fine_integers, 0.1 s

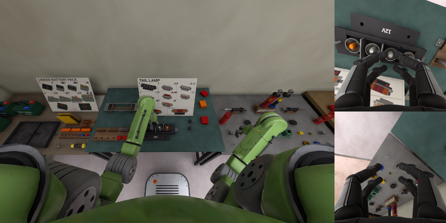R 356 -475 126, 11 -11 -99, 78 63 2, 37, tips 18 -27 147, 18 27 147, -18 27 147, -18 -27 147. L 465 110 83, 1 1 -100, -22 97 1, 13, tips 19 15 146, 18 -14 147, -18 -15 146, -18 15 146. Base. Head 0 57. Camera 103 -2 815, 54 0 -84, 0 -100 0
35552,-47531,12585,12914,27007,-803,3744,1811,-2686,14676,1842,2658,14686,-1842,2731,14697,-1842,-2720,14687,46526,10962,8269,-3499,31120,141,1327,1865,1484,14614,1842,-1443,14657,-1842,-1451,14618,-1842,1471,14639,0,0,0,-9,9933

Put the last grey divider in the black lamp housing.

35544,-47483,12609,12907,26999,-834,3685,1806,-2684,14680,1842,2650,14692,-1842,2747,14695,-1842,-2710,14692,46217,16773,9226,-9384,29914,50,1548,1866,1519,14612,1842,-1530,14659,-1842,-1512,14620,-1842,1516,14643,3,-4,-1,3,9911
